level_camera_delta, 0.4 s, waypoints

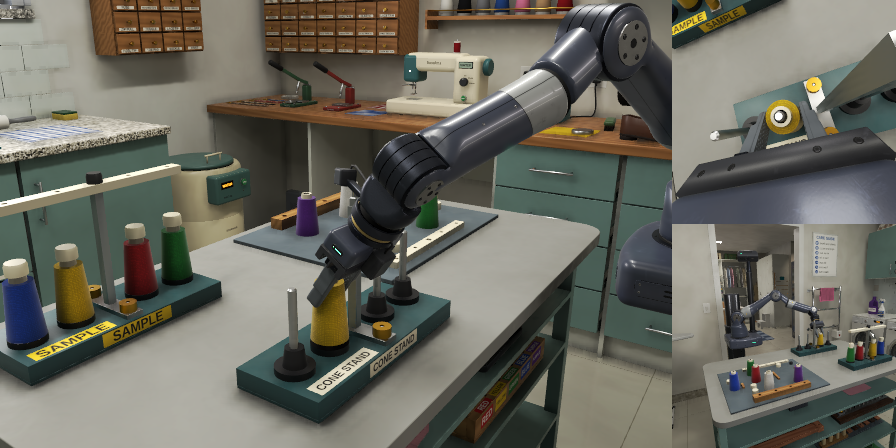R -13 352 797, -44 83 35, 62 0 78, 44. Base. Camera 1274, 0 31 95, 100 1 0

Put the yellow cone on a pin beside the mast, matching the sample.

R500507499500500500490 B500500500
